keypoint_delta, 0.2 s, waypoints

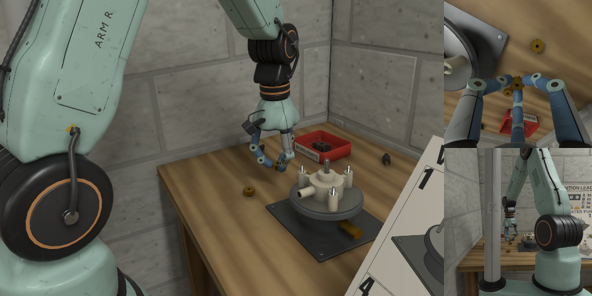R 89 354 662, 1 100 0, -32 0 95, 19, tips 0 -19 145, 15 8 144, -15 8 145. Base. Camera 421, -4 42 91, 100 9 0

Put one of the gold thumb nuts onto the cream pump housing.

R510460481495500511505500485t500517492i478488486m522487486 B500500500
